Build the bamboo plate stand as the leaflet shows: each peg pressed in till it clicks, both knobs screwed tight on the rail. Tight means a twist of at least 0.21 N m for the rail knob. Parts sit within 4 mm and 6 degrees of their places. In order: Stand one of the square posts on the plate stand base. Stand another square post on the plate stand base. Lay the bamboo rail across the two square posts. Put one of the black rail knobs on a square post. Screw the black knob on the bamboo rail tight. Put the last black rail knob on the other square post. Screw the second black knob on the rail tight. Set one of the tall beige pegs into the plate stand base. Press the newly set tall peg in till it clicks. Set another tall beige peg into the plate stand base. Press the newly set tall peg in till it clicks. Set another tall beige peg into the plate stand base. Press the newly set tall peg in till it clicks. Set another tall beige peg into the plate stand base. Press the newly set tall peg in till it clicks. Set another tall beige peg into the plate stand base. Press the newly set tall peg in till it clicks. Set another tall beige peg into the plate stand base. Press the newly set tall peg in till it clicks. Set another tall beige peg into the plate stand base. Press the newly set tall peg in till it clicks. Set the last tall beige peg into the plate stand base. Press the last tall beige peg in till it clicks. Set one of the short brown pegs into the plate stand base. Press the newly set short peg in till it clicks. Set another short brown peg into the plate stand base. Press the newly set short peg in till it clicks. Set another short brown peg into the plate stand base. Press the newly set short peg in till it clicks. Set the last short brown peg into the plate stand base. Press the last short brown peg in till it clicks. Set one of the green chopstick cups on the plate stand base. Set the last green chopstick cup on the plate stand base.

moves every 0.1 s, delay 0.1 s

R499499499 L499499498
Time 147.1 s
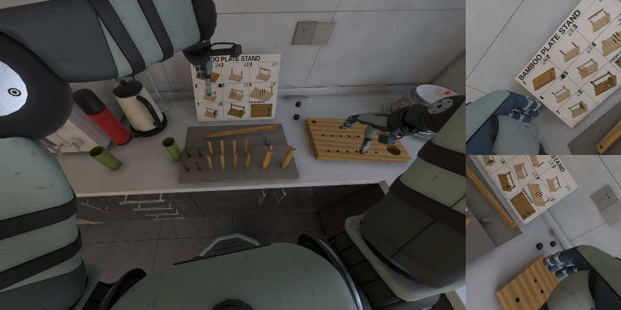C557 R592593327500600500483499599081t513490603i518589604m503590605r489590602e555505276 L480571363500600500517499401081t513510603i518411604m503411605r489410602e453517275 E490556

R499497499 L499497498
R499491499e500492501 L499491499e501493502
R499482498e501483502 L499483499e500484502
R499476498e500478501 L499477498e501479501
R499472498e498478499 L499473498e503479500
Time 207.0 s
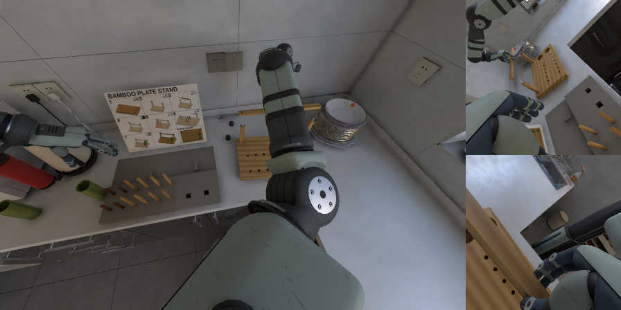C557 R553616386496600499513500401020t513522605i521555605m505555605r492535549e526552345 L407588305500600500408500461081t513510603i518411604m503411605r489410602e408542238 E452556

R502518498501502500500
R499509498
hold
hold
hold
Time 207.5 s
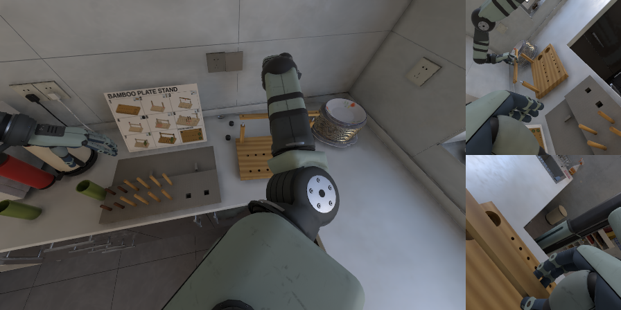C557 R555622386496600500510500401020t513522605i521555605m505555605r492535549e530556346 L407588305500600500408500461081t513510603i518411604m503411605r489410602e409542238 E452556

hold
hold
R499499497
R499499495 L501500496
hold
hold
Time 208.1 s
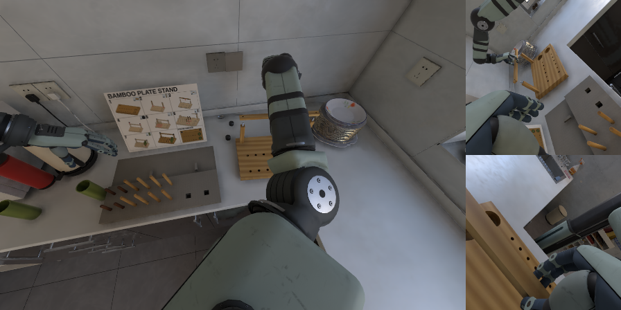C557 R554623386496600500510500401020t513522605i521555605m505555605r492535549e530555346 L407588305500600500408500461081t513510603i518411604m503411605r489410602e409542238 E452556

hold
hold
R500502495500499500500
R501505493500498500500
R501505494
R501505497
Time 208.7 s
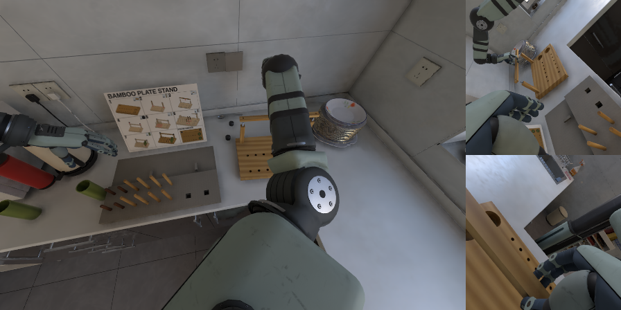C557 R554624385496600500512500401020t513522605i521555605m505555605r492535549e530555346 L407588305500600500408500461081t513510603i518411604m503411605r489410602e409542238 E452556

hold
R500500498
hold
hold
R500499497
R500501498
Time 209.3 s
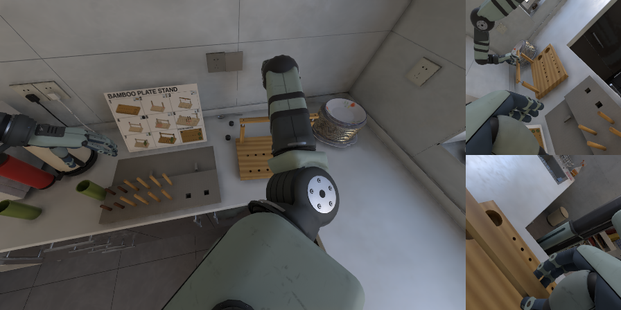C557 R555626384496600500512500401020t513522605i521555605m505555605r492535549e530555346 L407588305500600500408500461081t513510603i518411604m503411605r489410602e409542238 E452556

R500502498
R500502498
R500502498
R501503498
R501503498
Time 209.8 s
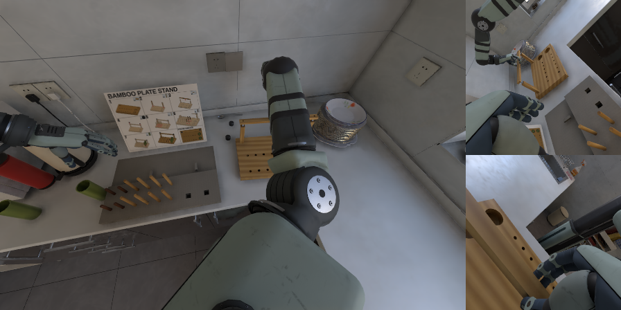C557 R555627384496600500512500401020t513522605i521555605m505555605r492535549e530556346 L407588305500600500408500461081t513510603i518411604m503411605r489410602e409542238 E452556

R500502498
hold
hold
hold
R500502498 L496494496500497500500
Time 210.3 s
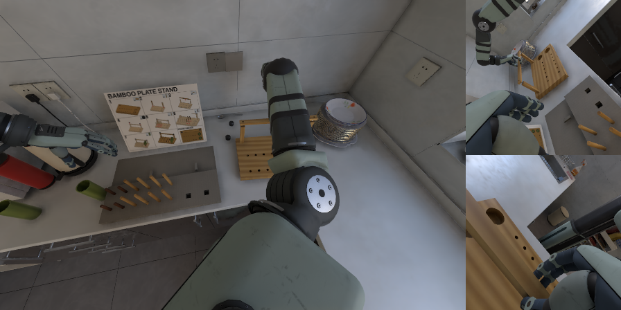C557 R555629384496600500512500401020t513522605i521555605m505555605r492535549e531557346 L407588305500600500408500461081t513510603i518411604m503411605r489410602e409542238 E452556

R500506498 L490488494500493500500
R500507497t499508499i499497500 L483487491500489500500
R500506497t499506499i499498500m500497499 L479489489500486500500
Rt500502500i500499500m500499500 L475491487500483500500e498486485
Rt501500500i500500499m500501500 L473493485501481500500
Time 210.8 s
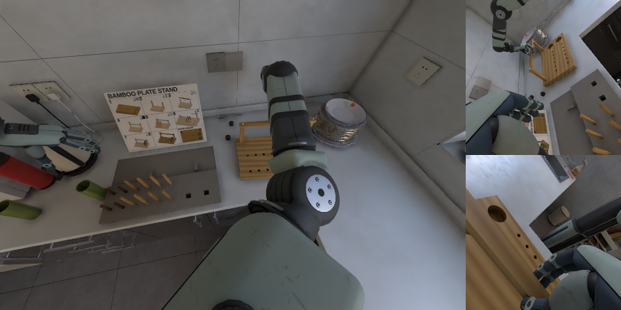C557 R555632384496600500512500401021t513522605i520556606m505555605r492535549e531559347 L399583302500600500417500445081t513510603i518411604m503411605r489410602e407539233 E452556

Rt500499500i500501500 L474494483501481500500
R500498498i500501500m500501500 L475495482500482500500
R500497498t500499500i500501500m500501500 L474495482500482500500
R500496498t500497500i500503500m500503500 L474496481500481500500
R500491498t500494500i500507500m500506500r500499502 L476497479500481501500
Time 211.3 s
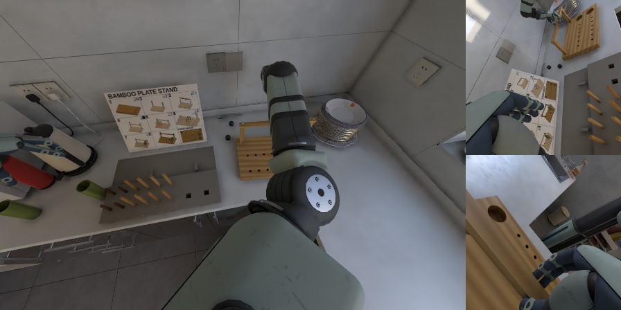C557 R555632384496600500512500401024t513520605i520557605m506557605r492535549e531559347 L384580294501600500441500419081t513510603i518411604m503411605r489410602e408529225 E452556

R500486498t500492499i500509500m500509500r500499504 L477497477500481501500
R500481498r500499505 L479497477500482500500
R500477498r500500504 L479497476500482500500
R500479498 L479498475500481500500
R500483498 L480498474500481500500
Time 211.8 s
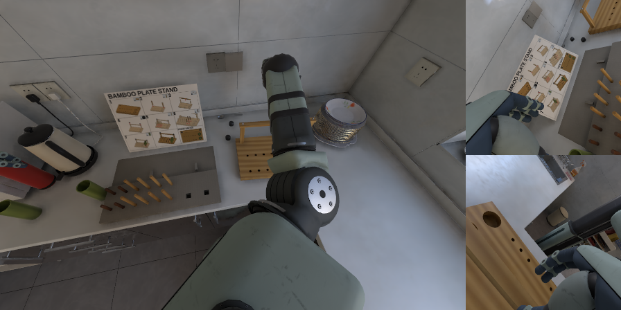C557 R555623384496600500512500401041t513512604i520566605m506566605r492534554e530555346 L371579282500600500473500404081t513510603i518411604m503411605r489410602e413521218 E452556

R500490499r500500501 L482498474500481501500
L484498474500481501500
L485499472500482500500e510492496
L485499472500482500500
R500499498 L486499471500482500500
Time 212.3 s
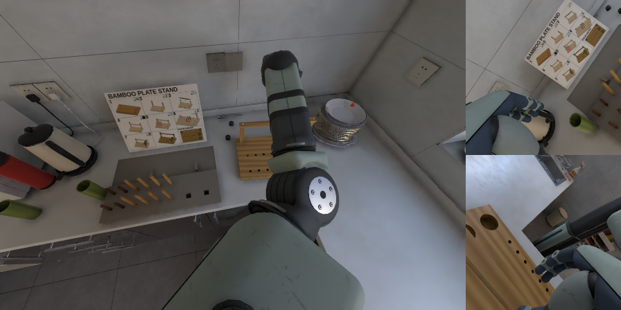C557 R555620385496600500512500401042t513512604i520567605m506566605r492534555e529553345 L362579269500600500509500400081t513510603i518411604m503411605r489410602e419514213 E452556

L487499470500481500500
L489500469500481500500
L490500469500481500500
L492500469500481500500
L493501469500481500500
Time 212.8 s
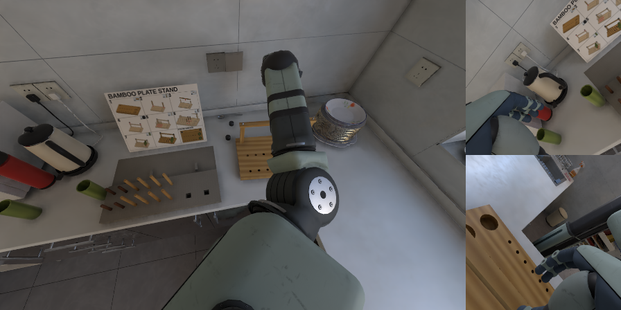C557 R555620385496600500512500401042t513512604i520567605m506566605r492534555e529553346 L355578253500600500543500410081t513510603i518411604m503411605r489410602e425509210 E452556

L494501469500482500500
L495501469500482500500
L497501469500482500500
L499502468500482500500
L500503468500481500500
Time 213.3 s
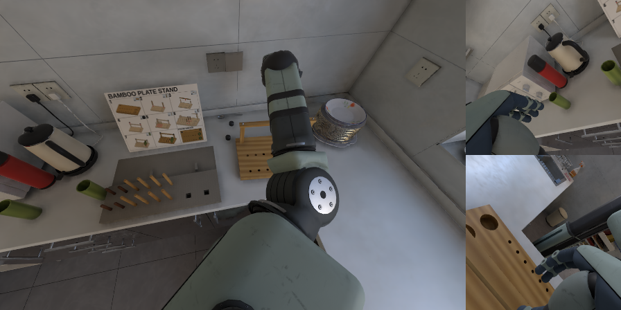C557 R555620385496600500512500401042t513512604i520567605m506566605r492534555e529553345 L352579237500600500572500431081t513510603i518411604m503411605r489410602e432506208 E452556

L501503469500481500500e510498511
L503503468499481500500e509500519
L504504469499482500500e508501518
L505506470500482500500e508501511
L506507470500482500500e506502512
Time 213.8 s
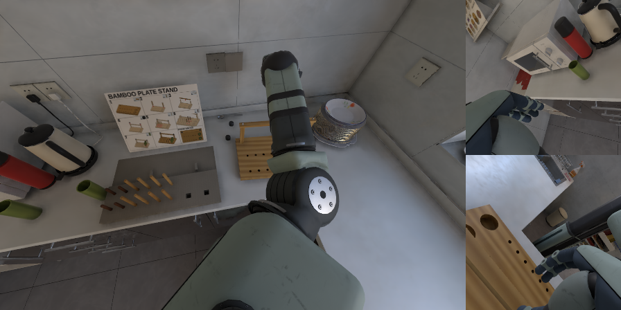C557 R555620385496600500512500401042t513512604i520567605m506566605r492534555e529553345 L353582220500600500592500460081t513510603i518411604m503411605r489410602e438505214 E452556

L507507472500483500500e504504517
L508509476500485500500e502504515
L506510483500489500500
L504510488500493500500
L502507493
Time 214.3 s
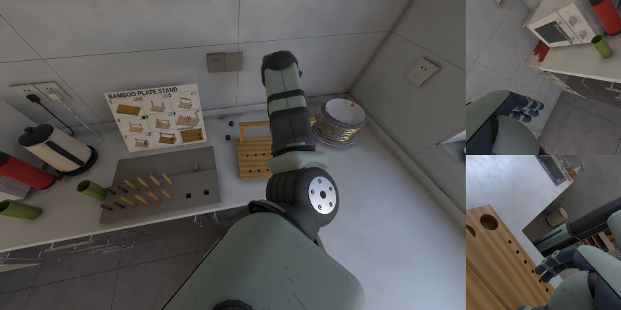C557 R554620385496600500512500401042t513512604i520567605m506566605r492534555e529553345 L357586209500600500599500486081t513510603i518411604m503411605r489410602e440506219 E452556

L500503496500499500500
L500501498
hold
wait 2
L500500499
L499500499
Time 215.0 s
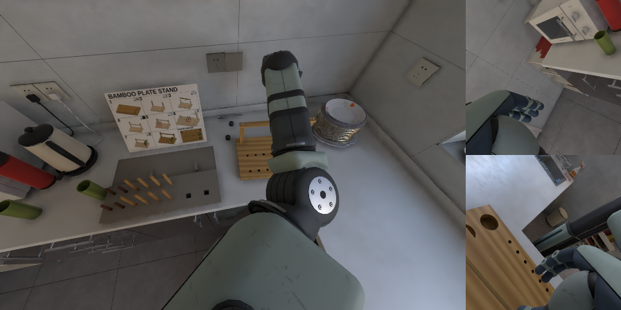C557 R554620385496600500512500401042t513512604i520567605m506566605r492534555e529553346 L357588208500600500599500488081t513510603i518411604m503411605r489410602e440506220 E452556

hold
hold
hold
R498493499500498500500t500497500i500503500m500503500
R494488500500494500500
R489488500500489500500
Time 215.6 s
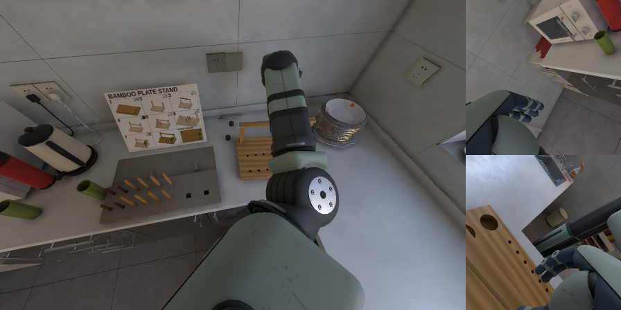C557 R554619385496600500513500401043t513512604i520567605m506567605r492534555e528552345 L357588208500600500599500488081t513510603i518411604m503411605r489410602e439506220 E452556

R486491501500486500500
R484494502500484500500
R483496503500482500500
R483498503501482499500
R482498503501482499500
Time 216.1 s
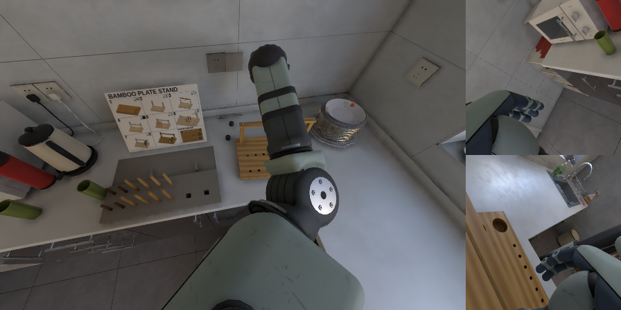C557 R547615387496600498539500408047t513509604i520569605m506569605r492534555e520548343 L357588208500600500599500488081t513510603i518411604m503411605r489410602e440506220 E452556

R482499502500482500500
R482500502500482500500
R482501502500482500500
R482502502501482500500
R482502502501482500500
